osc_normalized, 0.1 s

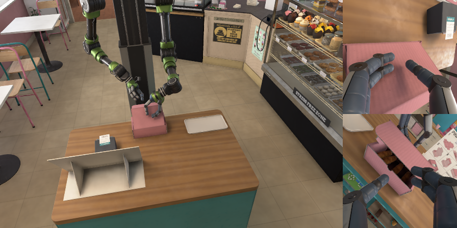R 373 -19 160, 86 29 -43, 51 -61 61, 39, tips 0 -29 146, 12 28 146, -12 28 147. L 548 39 150, 23 -47 -85, -11 -88 45, 20, tips 0 19 146, 12 -18 147, -12 -18 147. Base. Camera 1808 10 1123, -78 10 -62, 16 99 -4

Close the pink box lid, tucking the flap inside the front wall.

[0.026, 0.063, 0.016, -0.169, -0.004, 0.057, 0.37, 0.000, 0.000, 0.000, 0.000, 0.000, 0.000, 0.000, 0.000, 0.000, 0.000, 0.000, 0.000, 0.000, 0.000, 0.000, 0.67, 0.000, 0.000, 0.000, 0.000, 0.000, 0.000, 0.000, 0.000, 0.000, 0.000, 0.000, 0.000]
